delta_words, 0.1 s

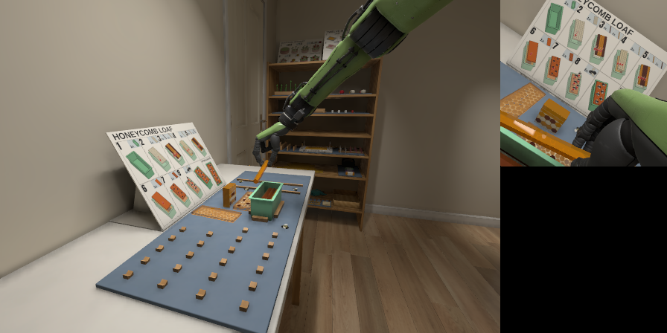R 51 181 764, -5 100 -3, -95 -4 30, 9, tips 15 35 124, 23 59 126, 7 59 125, -10 42 56. Base. Camera 330, 0 25 97, 100 1 0

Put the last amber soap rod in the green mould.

R down 21 away 1 tipaway 0 close 9t501513496i499493498m499494497r500500501 B500500500
